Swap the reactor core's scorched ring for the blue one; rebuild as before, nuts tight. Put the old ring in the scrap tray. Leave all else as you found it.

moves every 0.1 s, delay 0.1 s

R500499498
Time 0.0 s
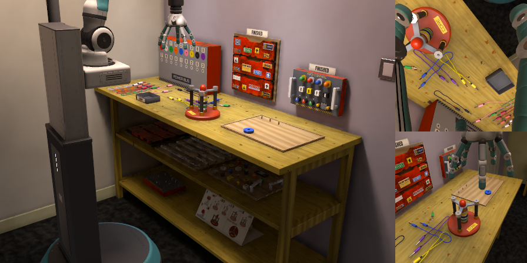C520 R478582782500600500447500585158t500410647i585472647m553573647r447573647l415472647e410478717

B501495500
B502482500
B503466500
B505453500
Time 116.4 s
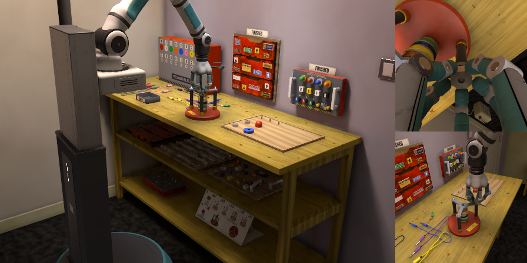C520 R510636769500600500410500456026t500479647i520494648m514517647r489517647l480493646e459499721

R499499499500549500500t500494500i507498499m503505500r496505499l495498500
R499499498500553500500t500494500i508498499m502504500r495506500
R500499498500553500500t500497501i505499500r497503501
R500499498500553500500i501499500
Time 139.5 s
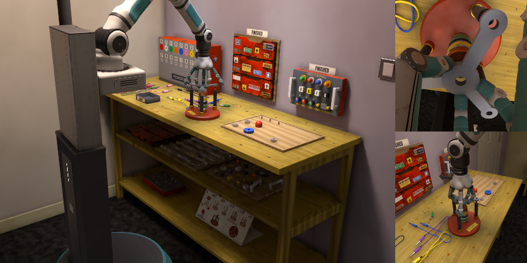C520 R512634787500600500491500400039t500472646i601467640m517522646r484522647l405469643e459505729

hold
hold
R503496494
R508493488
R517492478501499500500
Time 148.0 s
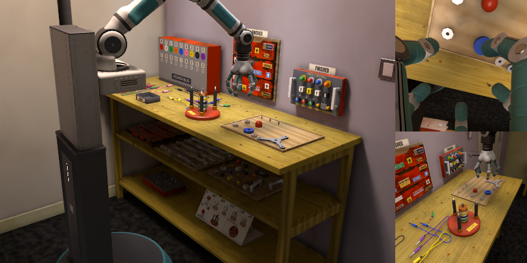C520 R554628734501600499503499400085t500448646i547485647m529540646r471540647l453485647e477506705

R467499539501503500500t500502500i499500500m499500500r500499500l500500499
R467499539501503501500i501500500m501501500r499501500l498499500
R466499539500503501500
R467499539500503500500
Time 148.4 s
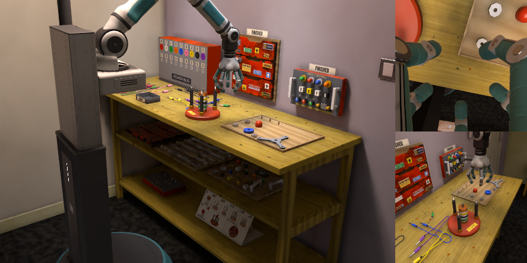C520 R540628752500600500499500400080t500451646i545485647m528538646r472538647l455485646e470502712

R467499539501503500500
R467499539501502500500
R467499538500502500500
R468499537500503501500
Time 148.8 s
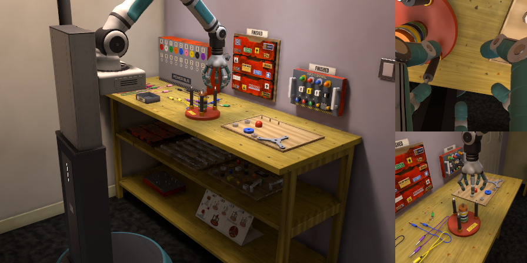C520 R526628769501600500495500400082t500451646i546485647m529539646r471539647l453485647e464501720

R472499533
R478499527501502500500
R484499518
R489499510
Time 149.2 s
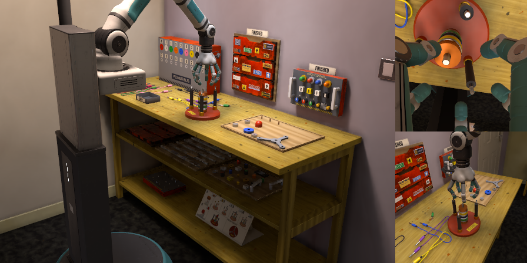C520 R515628784500600500492500400082t500451646i546485647m529539646r471539647l453485647e459502726

R494499504
R498499501
hold
hold
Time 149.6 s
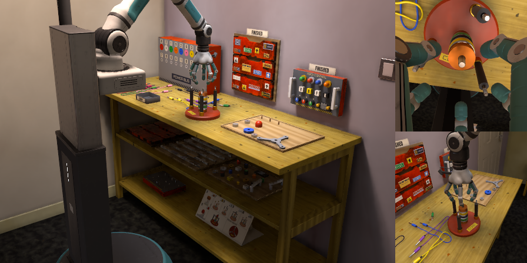C520 R512628787500600500491500400082t500451646i546485647m529539646r471539647l453485647e457502728

hold
hold
R500499498
R501499497
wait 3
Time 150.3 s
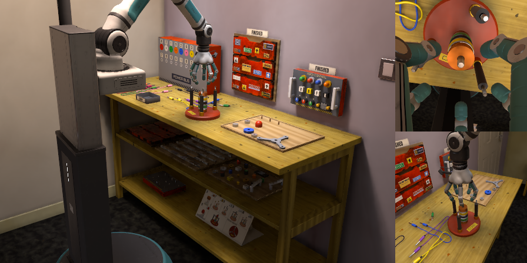C520 R512628787500600500491500400082t500451646i546485647m529539646r471539647l453485647e458502728

R499503498t500502500i498501500m499499500r501498500l502501500
R499507498t500506500i494502500m497496500r504495500l506502500
R500510498t500509500i491503500m495493500r506493500l509503500
R500510499t500510500i495501500m493491500r504495500l510503500
R500511499t500505500i495501500m497497500r503496500l505502500
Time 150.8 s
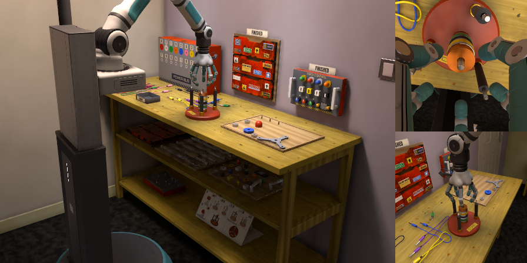C520 R512631787500600500491500400072t500456646i541487647m527536646r475535647l458486647e458503728

R499511499t500504500i496501500m497497500r502496500l504501500
R499511498500501500500i496501499m498498499r502496499l504501499
R500511498t500506499i492503498m495493498r505493498l509503498
R500513498t500501500i499500500m499499500r501500500l501500500
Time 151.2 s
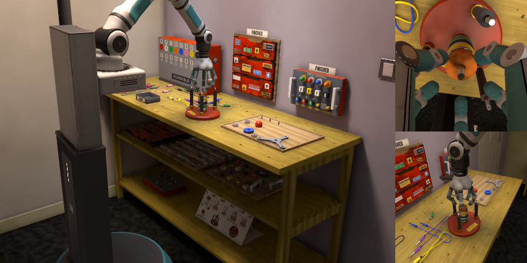C520 R512636787500600500491500400059t500463646i536488646m522531646r478530646l465488646e460506730

R500517497m501500501
R499521497l496499501
R499522497m501501501
R500520497t500499500
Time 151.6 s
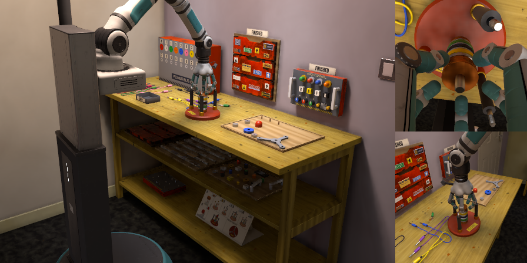C520 R512644786500600500490500400056t500464646i534489646m521529646r479529646l466489646e462510732

R500516498
R500513498
R499510499
R499506498
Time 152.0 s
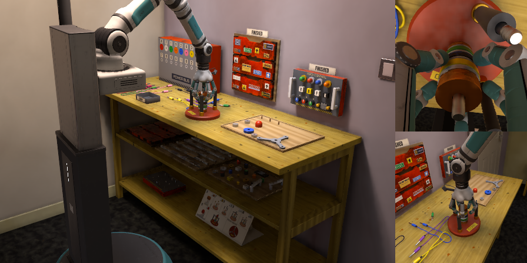C520 R512652786500600500491500400057t500463646i534489646m522530647r479530646l465489646e465514735

hold
hold
R500498499
hold
hold
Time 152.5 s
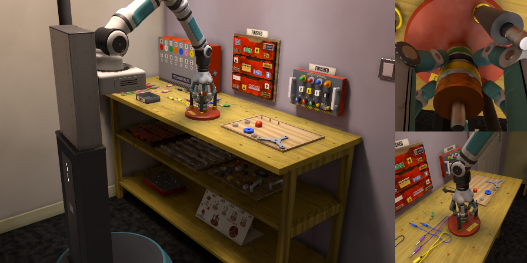C520 R512653786500600500491500400057t500463646i534489646m522530647r479530646l465489646e465515735

hold
R500499499
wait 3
Rt500503500i498501500m498497500r501498500l503501500
Rt500504500i496502500m497496500r502496500l504501500
Rt500504500m497496500l504501500
Rt500504500i496501500m497496500r502496500l504501500
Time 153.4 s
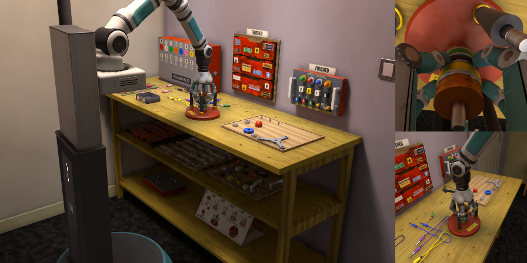C520 R512653786500600500491500400052t500466646i532490646m520527647r480528646l468490646e465515735

Rt500504500i496501500m497496500r503497500l504501500
Rt500499500i496501500m497496500r503497500l505502500
Rt500499500i496501500m497496500r503497500l499500500
Ri501500500m500499500r502496500l499500500
